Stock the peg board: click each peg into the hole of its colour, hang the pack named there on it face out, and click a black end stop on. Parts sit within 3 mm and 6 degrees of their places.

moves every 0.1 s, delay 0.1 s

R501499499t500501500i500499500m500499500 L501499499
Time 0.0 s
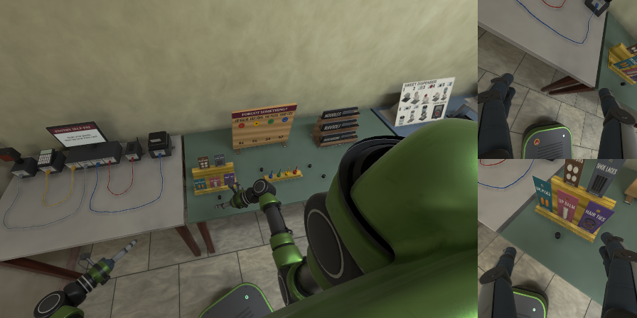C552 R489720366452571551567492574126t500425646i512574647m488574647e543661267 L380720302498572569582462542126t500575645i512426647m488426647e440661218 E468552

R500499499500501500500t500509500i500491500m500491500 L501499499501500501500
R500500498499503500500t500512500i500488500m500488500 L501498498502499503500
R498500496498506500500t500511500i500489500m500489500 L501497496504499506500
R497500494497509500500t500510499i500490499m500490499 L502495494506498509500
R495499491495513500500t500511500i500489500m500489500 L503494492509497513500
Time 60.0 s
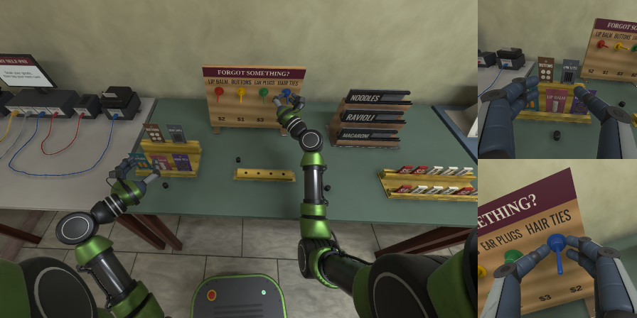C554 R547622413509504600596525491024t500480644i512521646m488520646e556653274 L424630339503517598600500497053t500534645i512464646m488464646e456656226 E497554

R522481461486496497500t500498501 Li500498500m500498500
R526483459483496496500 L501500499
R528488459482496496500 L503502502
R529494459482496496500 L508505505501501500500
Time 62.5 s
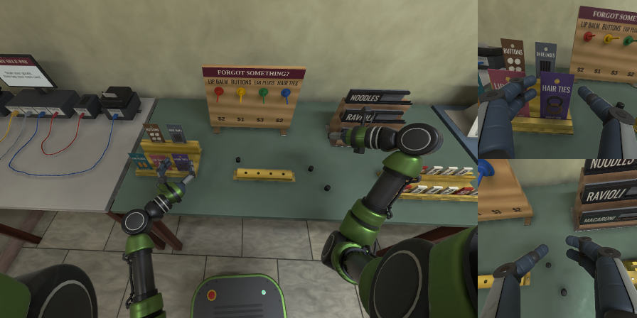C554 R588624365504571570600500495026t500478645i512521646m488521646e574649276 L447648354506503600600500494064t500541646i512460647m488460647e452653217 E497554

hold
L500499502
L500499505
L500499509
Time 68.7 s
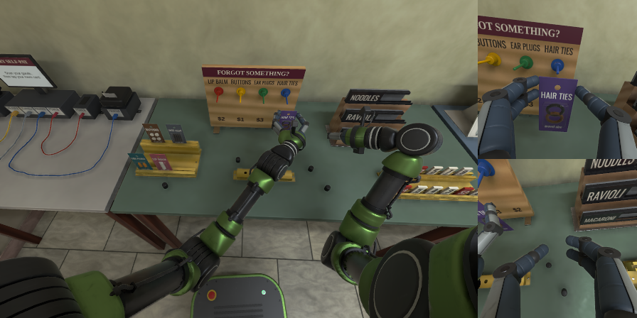C554 R587624364504571571600500495026t500478645i512521646m488521646e573649276 L547624390506500600600499494053t500536646i512465647m488465647e471647272 E497554

L500496518
L500495522501500500500
L500496523
L500497522
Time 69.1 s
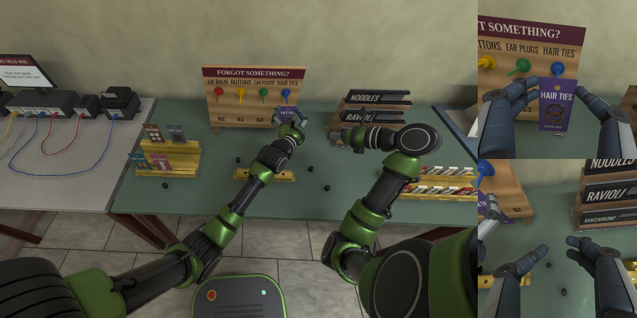C554 R587624364504571570600500495026t500478645i512521646m488521646e573649276 L548623396506499600600500494053t500536646i512465647m488465647e473645276 E497554

L500498520
L500498519
L500499519
L499498518
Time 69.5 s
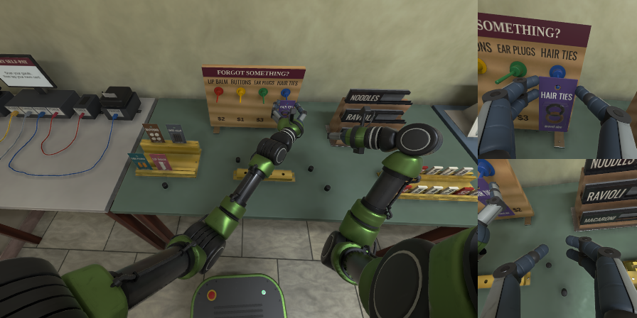C554 R587624364504571571600500495026t500478645i512521646m488521646e573649276 L548623404506499600600500494053t500536646i512465647m488465647e475642281 E497554

L499499516
L500499512
L500499508
L500499504
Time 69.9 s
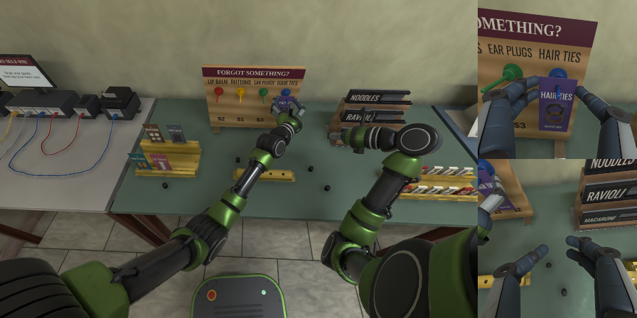C554 R587624364504571570600500495026t500478645i512521646m488521646e573649276 L548623410506499600600500494053t500536646i512465647m488465647e477639286 E497554

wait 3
Lt500496500i500503500m500503500
L499500499t500499500i500501500m500501500
Lt500501500i500499500m500499500
Lt500502500i500498500m500498500
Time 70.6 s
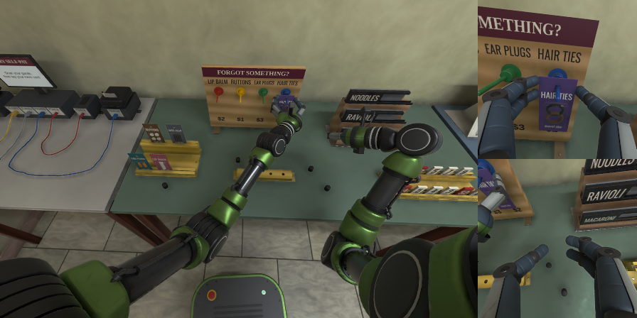C554 R587624364504571570600500495026t500478645i512521646m488521646e573649276 L548623411506499600600500494054t500536646i512465647m488465647e477638287 E497554

Lt500503500i500496500m500496500
L499499498t500504500i500495500m500495500
L499499496t500504500
L498499492
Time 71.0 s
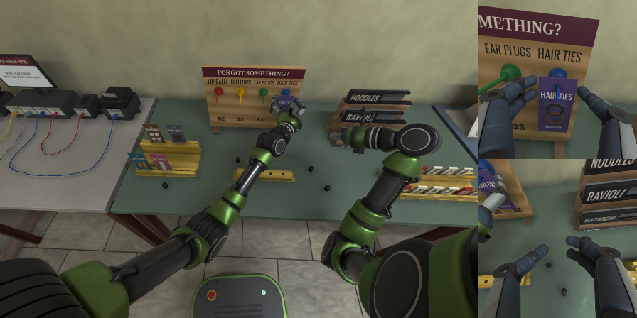C554 R587624364504571570600500495026t500478645i512521646m488521646e573649276 L548623411506499600600500494062t500540646i512461647m488461647e477638287 E497554

L495501484
L490503477t500500499i500501500m500501500
L482506468500501501500t500499500i500501500m500501500
L473509462
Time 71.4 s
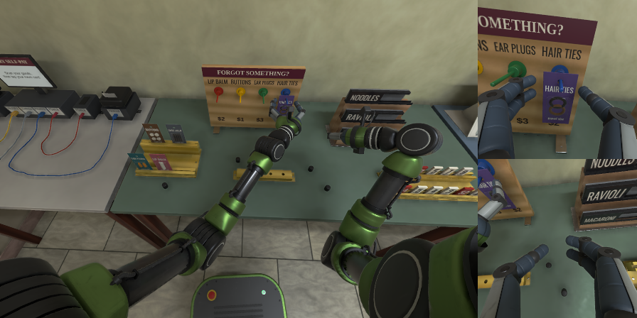C554 R587624364504571570600500495026t500478645i512521646m488521646e573649276 L547624406506499600600500494065t500542646i512459647m488459647e475641283 E497554

L463512459500501501500
L456513458500501501500
L450512460
L447511461500501501500
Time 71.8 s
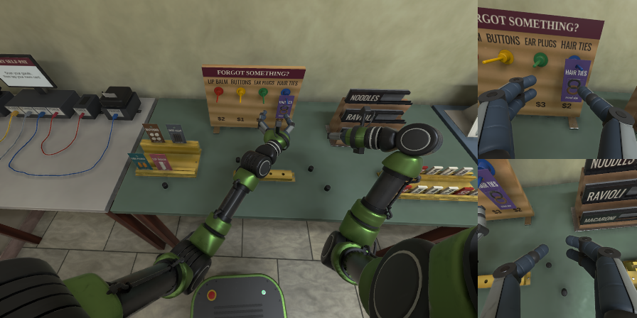C554 R587624364504571571600500495026t500478645i512521646m488521646e573649276 L534629392507500600600501493064t500541646i512460647m488460647e465649271 E497554

L445509463500501501500
L444508465
L443507466500500501500
L442507468
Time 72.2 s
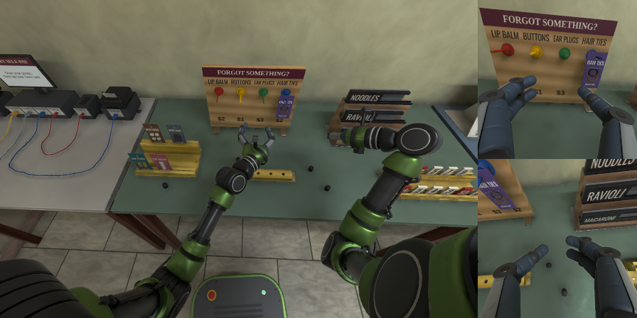C554 R587624364504571571600500495026t500478645i512521646m488521646e573649276 L515632379509500600600502491064t500541646i512460647m488460647e452655256 E497554

L441507468
L440507470501500500500
L440507470
L439507472
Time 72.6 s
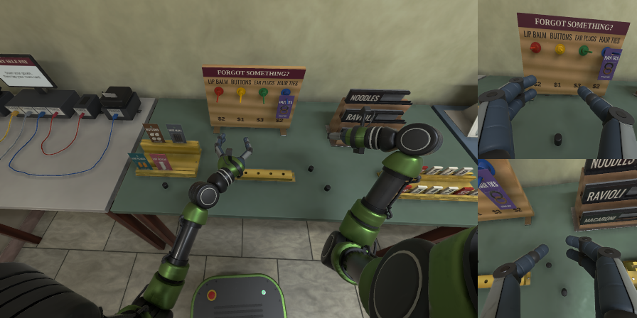C554 R588624364504571571600500495026t500478645i512521646m488521646e573649276 L495635369509500600600503491064t500541646i512460647m488460647e443657239 E497554

L439506473
L439507474
L439507476501499500500
L439508477
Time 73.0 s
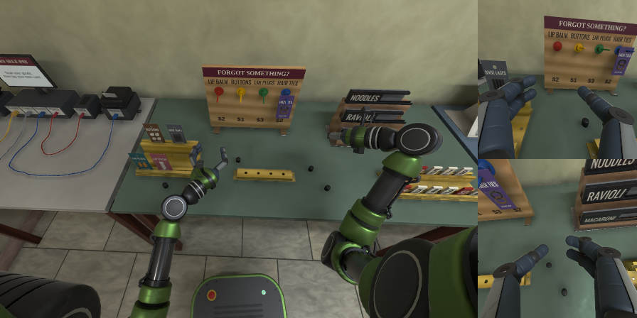C554 R588624364504571571600500495026t500478645i512521646m488521646e574649276 L474637360510500600599503490064t500541646i512460647m488460647e442655224 E497554

L438508479
L438510481501498499500
L438511485
L439513488502498498500
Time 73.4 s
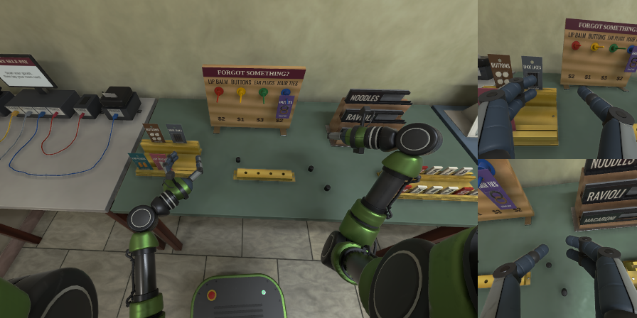C554 R588624365504571571600500495026t500478645i512521646m488521646e574649276 L453640354509499600600503491064t500541646i512460647m488460647e449653217 E497554

L441514492
L446516497501498498500
L456514501501498499500
L468511504
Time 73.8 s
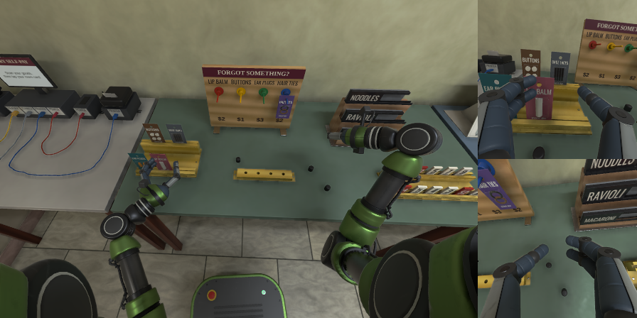C554 R588624365504571570600500495026t500478645i512521646m488521646e574649276 L433645351507497600600501493064t500541646i512460647m488460647e455654222 E497554

L481506505
L491503504
hold
hold
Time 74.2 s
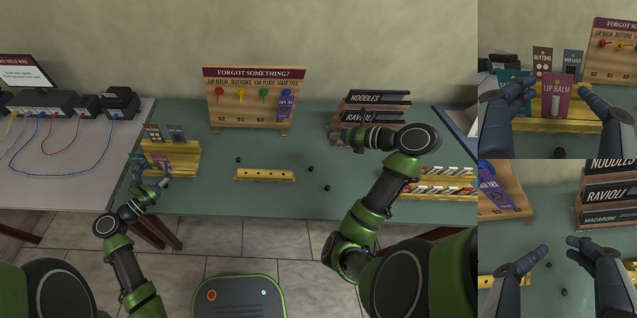C554 R585625364503571571600500496026t500478645i512521646m488521646e573651276 L425649350505496600600501495064t500541646i512460647m488460647e454656225 E497554

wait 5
L500500500
hold
hold
L500500499
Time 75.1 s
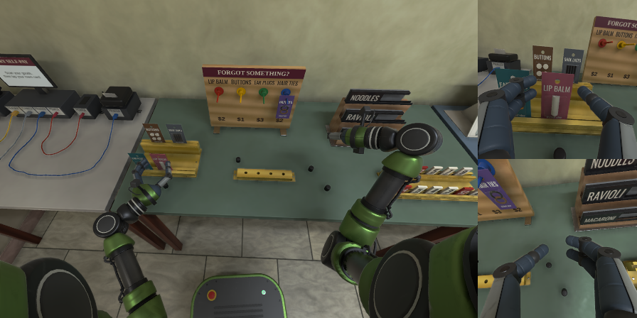C554 R588624365504571570600500495026t500478645i512521646m488521646e574649276 L427647353506496600600501494064t500541646i512460647m488460647e454655227 E497554

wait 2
L500499503498499499500
L500499507497499499500
L501499511497499499500
L501499513
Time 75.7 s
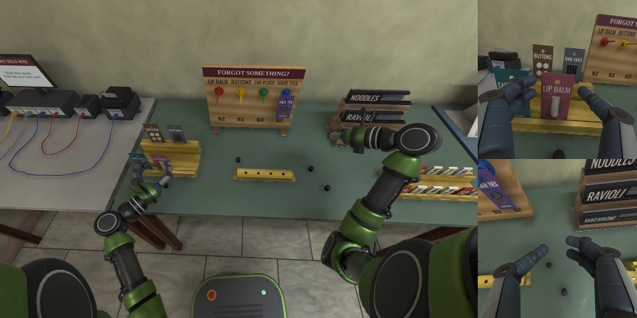C554 R588624365504571571600500495026t500478645i512521646m488521646e574649276 L427647355505498600600500495064t500541646i512460647m488460647e453655228 E497554

L501499512499500500500
L500499510
hold
hold
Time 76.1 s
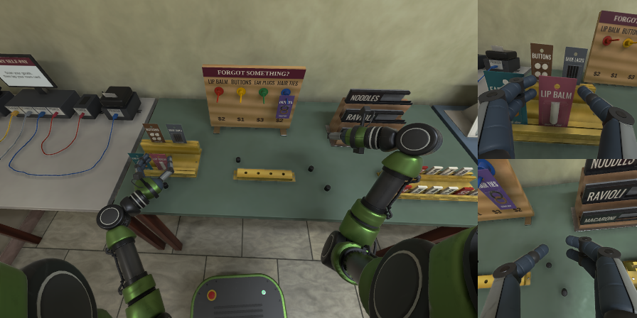C554 R585625364503571571600500496026t500478645i512521646m488521646e573651276 L425649356503500600600500497064t500541646i512460647m488460647e451657228 E497554

hold
Lt500496500i500504500m500504500
Lt500488500i500512500m500512500
Lt500488500i500512500m500512500
Lt500500499i500500499m500500499
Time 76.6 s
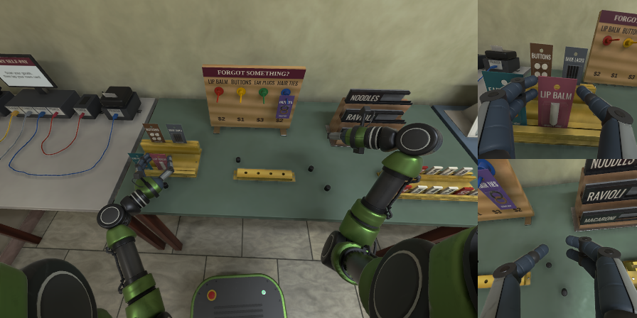C554 R588624364504571571600500495026t500478645i512521646m488521646e574649276 L427647359505500600600500495056t500537646i512464647m488464647e451656231 E497554

Lt500497499i500501499m500501499
Lt500496499
Lt500494499i500504500m500504500
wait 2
L499497500i500505499m500505499
L499494500
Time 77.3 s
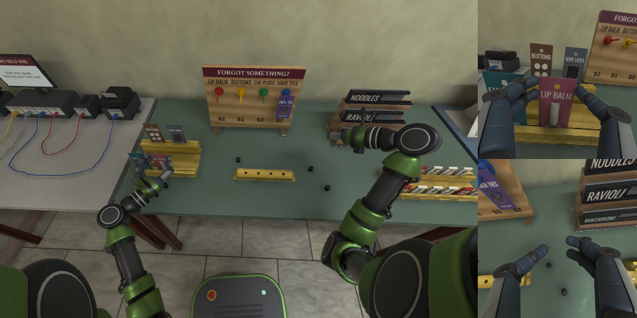C554 R585625364503571571600500496026t500478645i512521646m488521646e573651276 L425649356504500600600500496054t500535645i512464647m488464647e451657228 E497554

L501488500
L503482501
L510475504
L517470507
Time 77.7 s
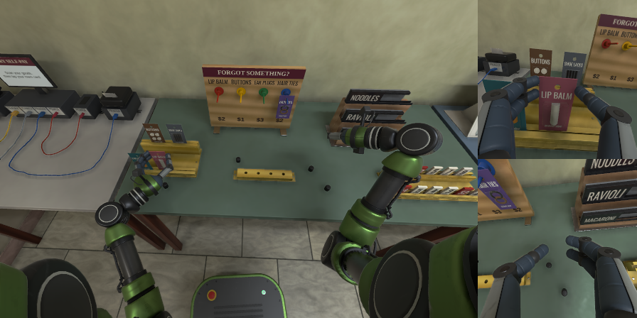C554 R585625364503571571600500496026t500478645i512521646m488521646e573651276 L426645357504500600600500496053t500535645i512465646m488465646e451657229 E497554

L527469511
L535470514
L543475518
L548479520
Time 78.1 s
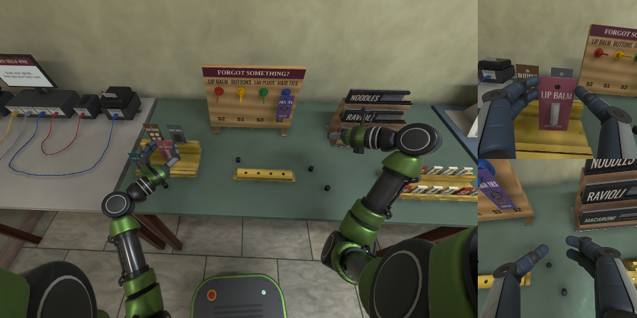C554 R585625364503571571600500496026t500478645i512521646m488521646e573651276 L435634361503500600600500497053t500535645i512465646m488465646e449657229 E497554

L551484522
L551486523
L551490525500501500500
L550491528
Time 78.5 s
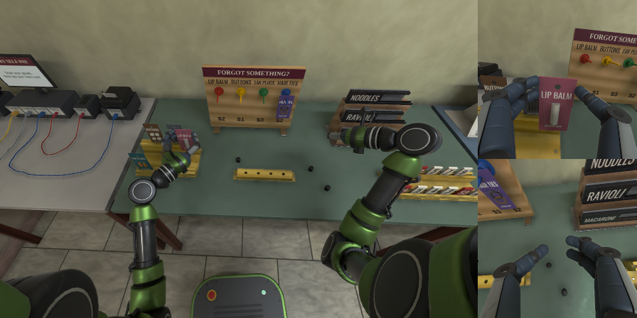C554 R588624364504571570600500495026t500478645i512521646m488521646e574649276 L455628372505500600600500495053t500535645i512465646m488465646e445656235 E497554

L548493530
L545494532
L539495533
L532495533
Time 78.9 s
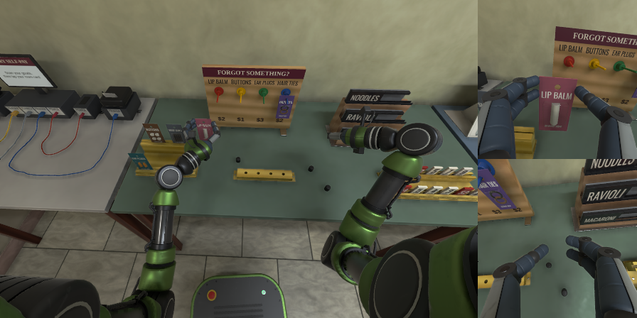C554 R588624364504571570600500495026t500478645i512521646m488521646e574649276 L472626383505500600600500495053t500535645i512465646m488465646e444657246 E497554

L523496528
L515498522
L507499513
L503499506
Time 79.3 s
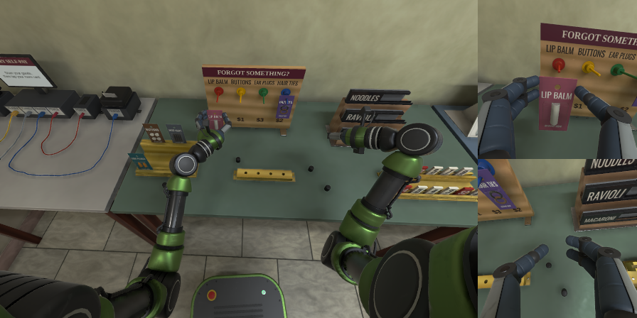C554 R588624364504571570600500495026t500478645i512521646m488521646e573649276 L480625392505500600600500495053t500535645i512465646m488465646e446655257 E497554

L500499502
hold
hold
hold
hold
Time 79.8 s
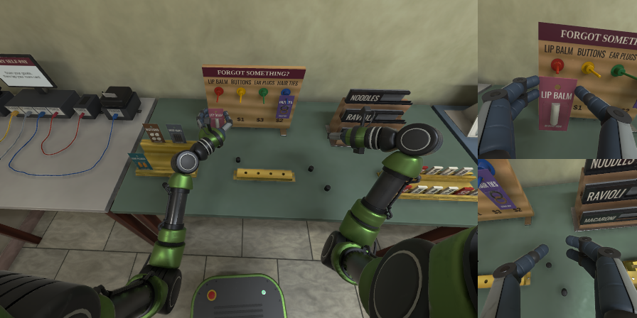C554 R588624364504571570600500495026t500478645i512521646m488521646e573649276 L480625394506500600600500494053t500535645i512465646m488465646e447655259 E497554

L499498501
L499498505500501500500
L500497511
L500497517500502500500
L500496521
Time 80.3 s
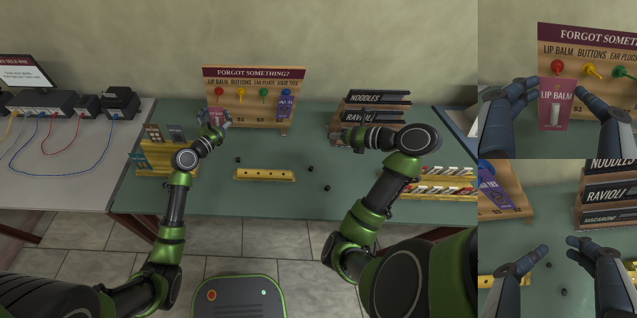C554 R588624364504571571600500495026t500478645i512521646m488521646e573649276 L480624396507500600600500493053t500535645i512465646m488465646e447655261 E497554

L500495523500502499500
L500496522
L500498520
L500499518
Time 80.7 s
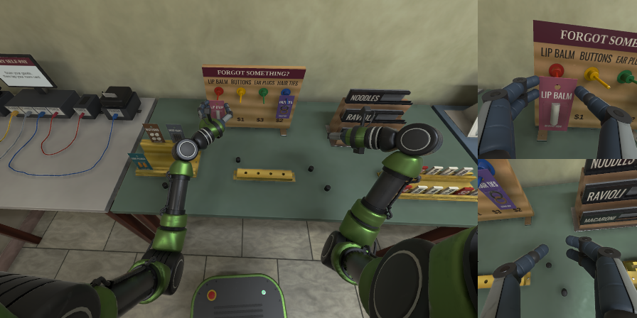C554 R588624364504571570600500495026t500478645i512521646m488521646e573649276 L481623404509500600600499491053t500535645i512465646m488465646e448653268 E497554

L500499518
L500499517
L500499516
L500500512
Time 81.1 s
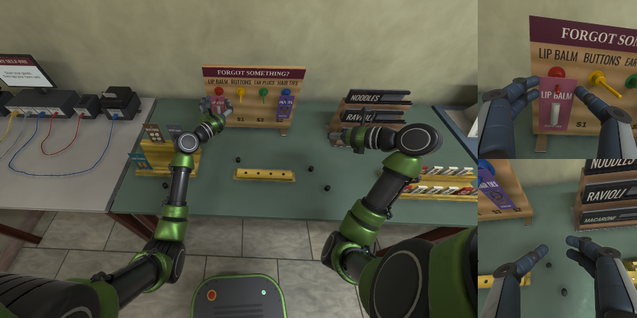C554 R588624364504571571600500495026t500478645i512521646m488521646e573649276 L481623411509500600600499491053t500535645i512465646m488465646e448650275 E497554

L500499508
L500499504
hold
hold
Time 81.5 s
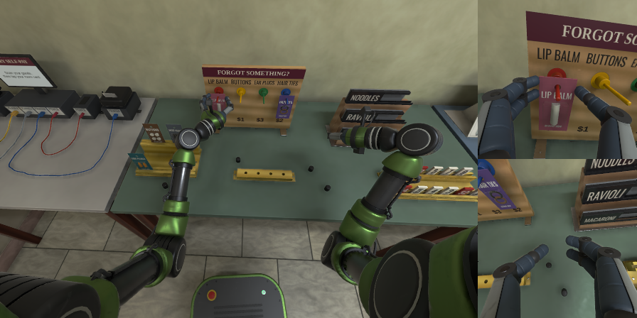C554 R588624364504571570600500495026t500478645i512521646m488521646e573649276 L481623414509500600600499491053t500535645i512465646m488465646e449649278 E497554

hold
L499500499t500496500i500503500m500503500
Lt500499500i500501500m500501500
Lt500501500i500499500m500499500
L499500499t500502500i500498500m500498500
Lt500503500i500497500m500497500
L499500498t500504500i500495500m500495500
L499499496t500504500
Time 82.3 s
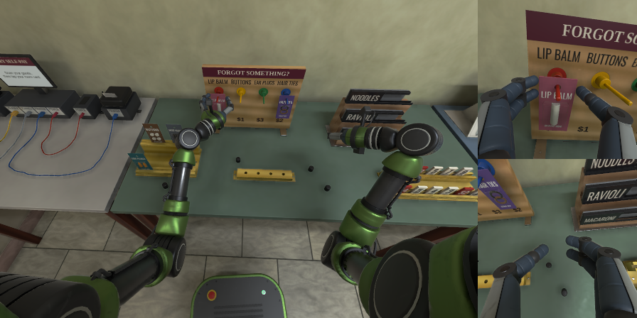C554 R588624364504571570600500495026t500478645i512521646m488521646e573649276 L481623414509500600600499491059t500538645i512463647m488463647e449649278 E497554

L498499492
L495499485501499501500
L490499477501498502500i500501500m500501500
L481498468501497504500i500501500m500501500
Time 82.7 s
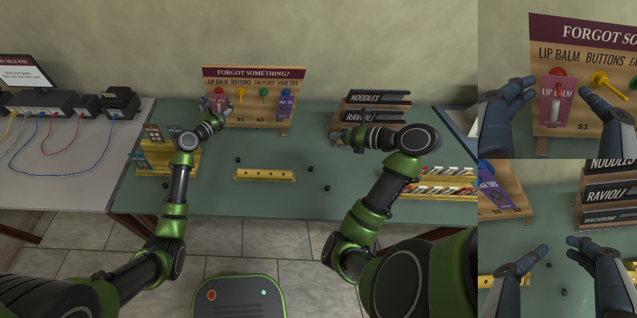C554 R588624364504571570600500495026t500478645i512521646m488521646e573649276 L480623411508500600600500492065t500542645i512459646m488459646e448650276 E497554

L472497461502497506500
L463498456502496507500
L458498454502495508500
L456500453502494507500
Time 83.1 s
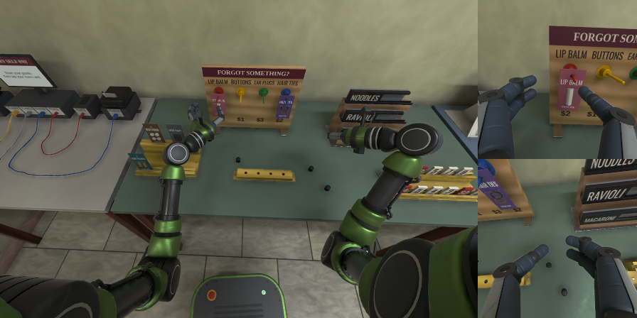C554 R588624364504571571600500495026t500478645i512521646m488521646e573649276 L470623398504498600600507496064t500542645i512460647m488460647e446654265 E497554

L455502453502495507500
L455504453502496505500
L454506453502496505500
L455509454
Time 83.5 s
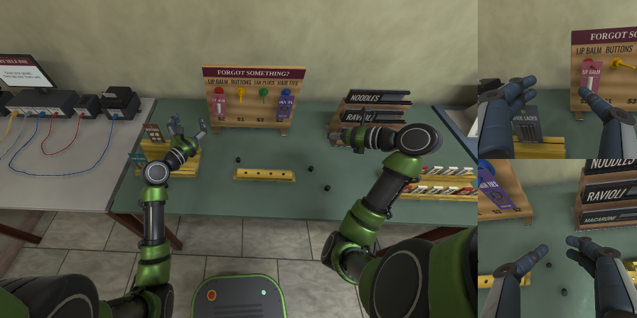C554 R588624364504571571600500495026t500478645i512521646m488521646e574649276 L455624382499496600599515502064t500542645i512460647m488460647e444656249 E497554

L455512454501498502500
L455514456
L454517458500499499500
L454521462500500497500
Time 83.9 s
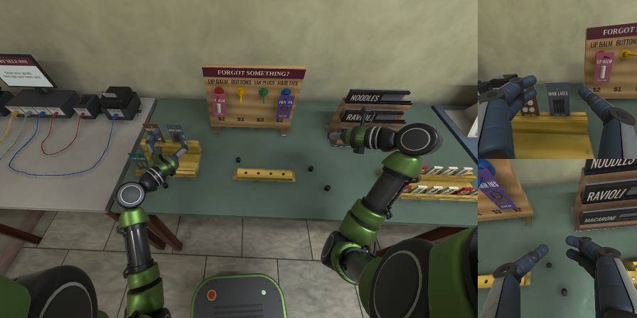C554 R585625364503571571600500496026t500478645i512521646m488521646e573651276 L437629364495496600598517505064t500542645i512460647m488460647e446658232 E497554

L454524466499501496500
L453527472499503494500
L453529478498504493500
L454530486498504492500
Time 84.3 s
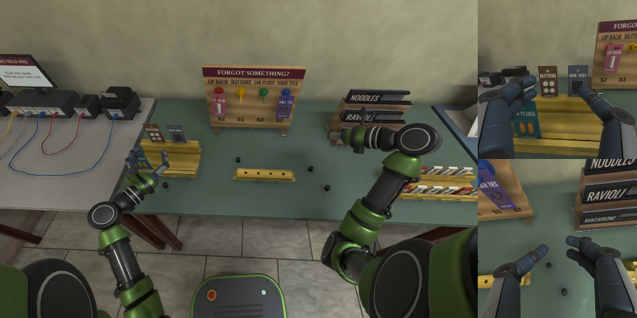C554 R588624365504571571600500495026t500478645i512521646m488521646e574649276 L423636356499497600599512501064t500542645i512460647m488460647e452655229 E497554

L457528493498504491500
L465523499498504492500
L474517503498503494500
L485510504499502496500
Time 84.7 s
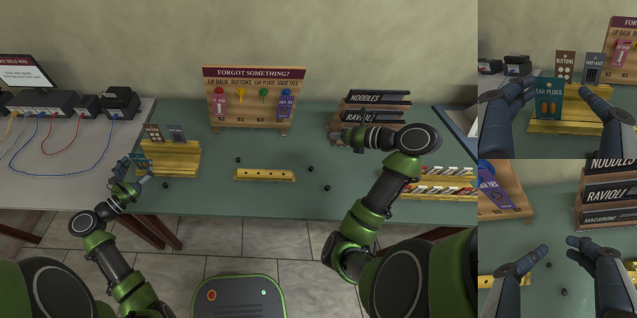C554 R585625364503571571600500496026t500478645i512521646m488521646e573651276 L408647351503499600600502497064t500542645i512460647m488460647e450658234 E497554

L493504503
L498501501
hold
hold
hold
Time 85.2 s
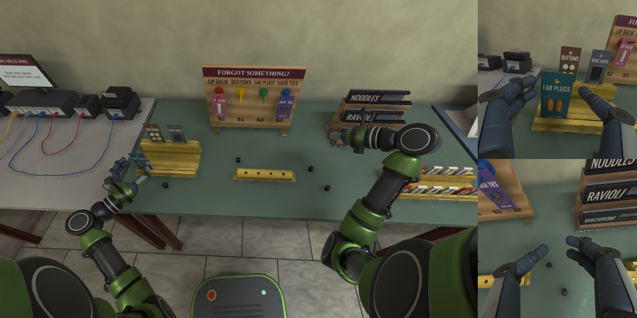C554 R585625364503571571600500496026t500478645i512521646m488521646e573651276 L405649352504500600600500496064t500542645i512460647m488460647e447658237 E497554

hold
L500499503
L500498506
L500498511
L500499512
L500500511
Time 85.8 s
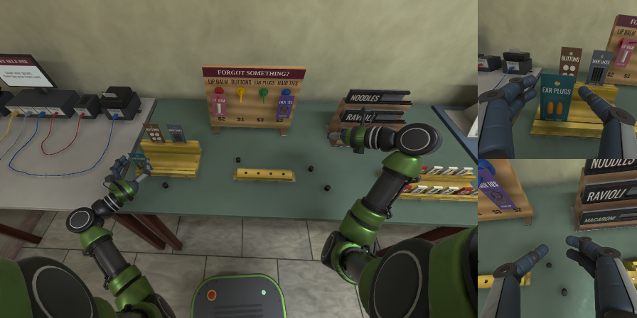C554 R585625364503571571600500496026t500478645i512521646m488521646e573651276 L405649354504499600600500496064t500542645i512460647m488460647e446658238 E497554

L500500509
hold
hold
hold
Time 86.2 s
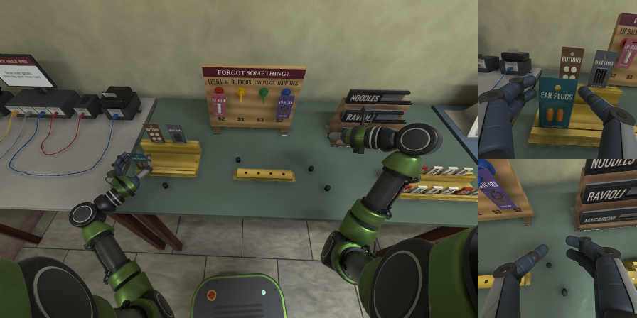C554 R585625364503571571600500496026t500478645i512521646m488521646e573651276 L405649357504500600600500496064t500542645i512460647m488460647e444658239 E497554

Lt500496500i500504500m500504500
Lt500488500i500512500m500512500
Lt500488500i500512500m500512500
Lt500496500i500502500m500503500
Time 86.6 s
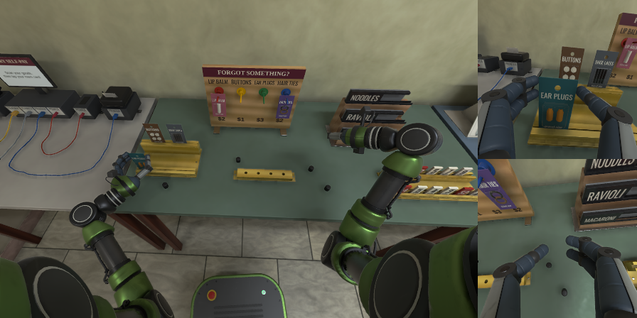C554 R585625364503571571600500496026t500478645i512521646m488521646e573651276 L405649358504500600600500496054t500537646i512465647m488465647e444658240 E497554

Li500501499
Lt500496499i500502499
Lt500494499i500505499m500505499
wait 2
L500497499
L500493499
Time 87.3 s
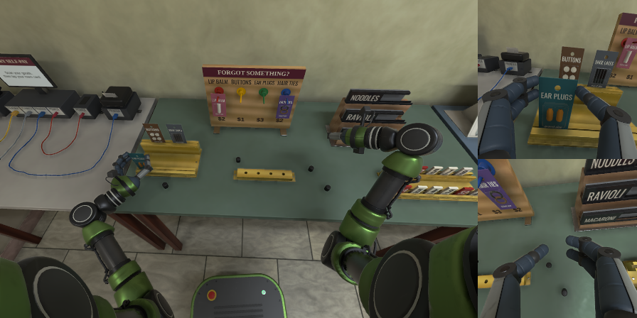C554 R585625364503571571600500496026t500478645i512521646m488521646e573651276 L405649358504500600600500496053t500536646i512465646m488465647e444658240 E497554

L502486499
L505479499
L513472500
L521467501
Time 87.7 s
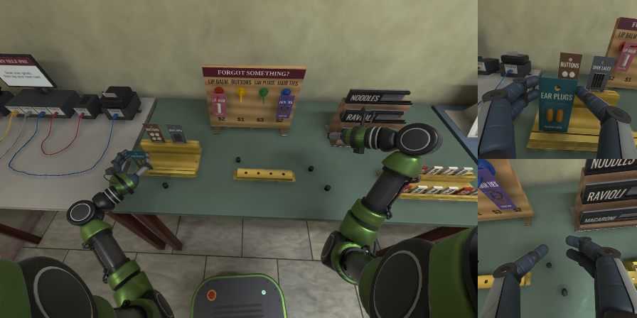C554 R585625364503571571600500496026t500478645i512521646m488521646e573651276 L406644358504500600600500496053t500536646i512465646m488465647e444658240 E497554

L533465501
L543466502
L551471502
L556477502
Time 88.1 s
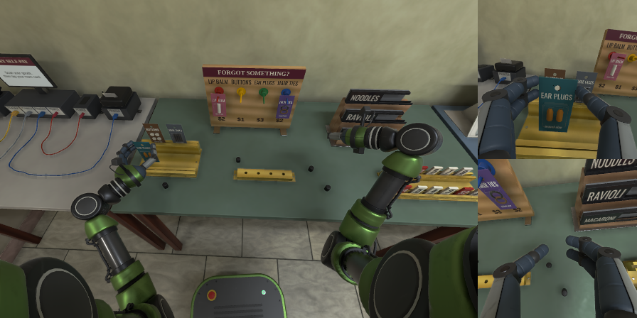C554 R585625364503571571600500496026t500478645i512521646m488521646e573651276 L418633359503500600600500497053t500536646i512465646m488465647e446658237 E497554

L559482503
L561487503
L562490504
L562492504500501501500
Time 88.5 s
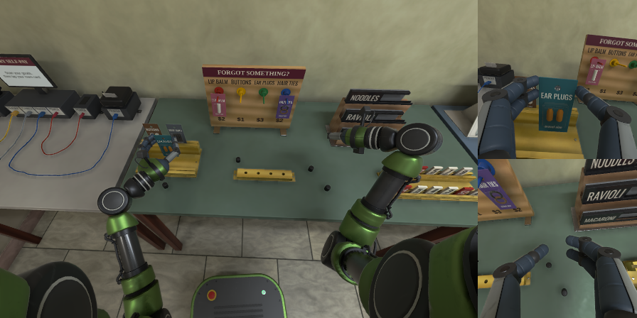C554 R588624364504571570600500495026t500478645i512521646m488521646e574649276 L440625363505500600600500495053t500536646i512465646m488465647e448656233 E497554

L562494505
L562496505
L562497506
L562498507
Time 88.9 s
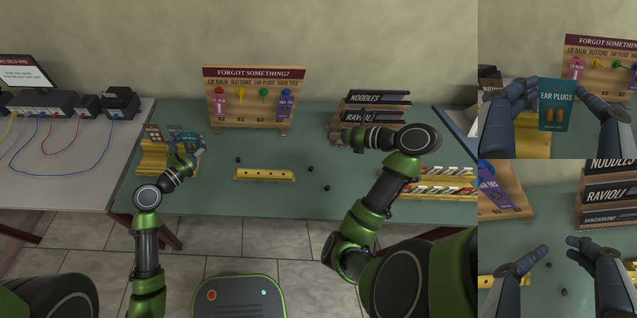C554 R588624365504571570600500495026t500478645i512521646m488521646e574649276 L462624365505500600600501495053t500536646i512465646m488465647e445656230 E497554

L562499509
L562500511
L562500512
L562501514
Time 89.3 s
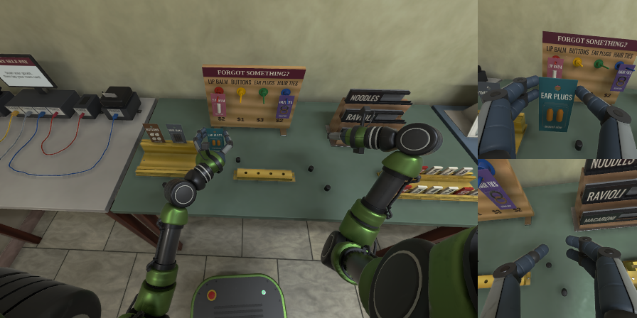C554 R588624365504571570600500495026t500478645i512521646m488521646e574649276 L484624368505500600600501495053t500536646i512465646m488465647e443656235 E497554

L561502516
L560502519
L558502523500502500500
L555502527
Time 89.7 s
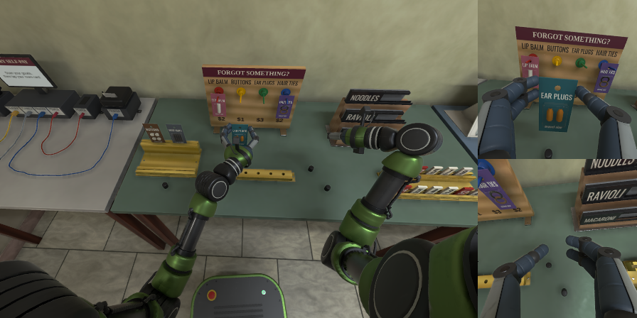C554 R588624364504571570600500495026t500478645i512521646m488521646e573649276 L505624374505500600600501495053t500536646i512465646m488465647e446656246 E497554

L548501531
L540501533
L529500530
L519500524
